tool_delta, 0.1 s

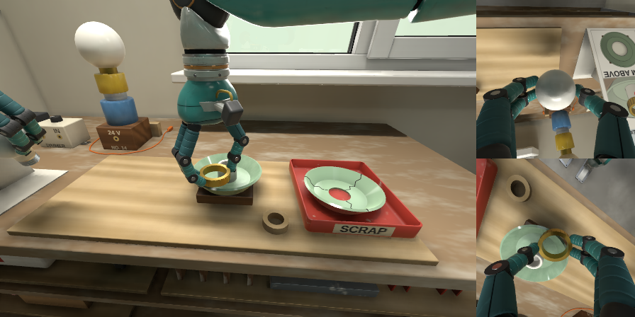R -41 182 285, 0 100 -1, -85 0 -53, 45, tips 0 -33 146, 12 29 146, -12 28 146. L -349 116 272, -11 91 39, -98 -16 10, 51, tips 0 35 145, 12 -33 146, -12 -33 146. Base. Head 9 29. Camera 278, 0 49 87, 100 0 0

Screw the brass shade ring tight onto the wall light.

R487486497500500449485t500521494i500483495m500484496 L500500500500500500486t500482495i500514497m500515497 E501500
